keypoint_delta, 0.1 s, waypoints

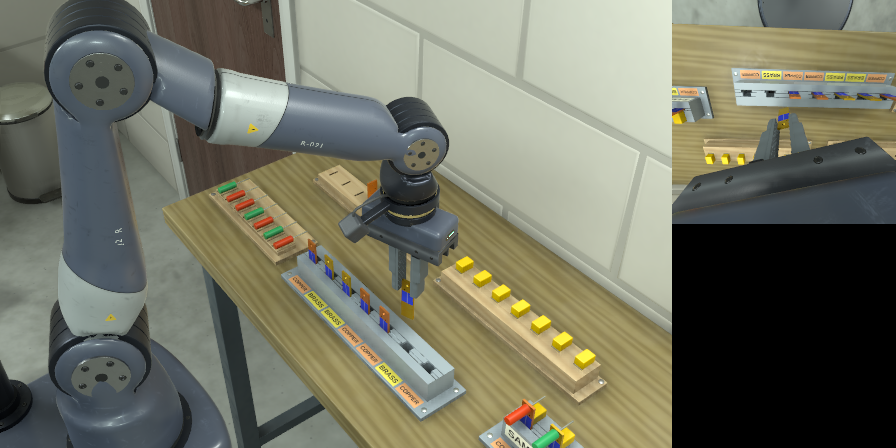R 62 701 751, 0 100 1, -80 -1 60, 17. Base. Camera 827, -3 62 78, 100 4 0

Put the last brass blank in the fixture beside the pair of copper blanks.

R495505467482500504517501492 B500500500
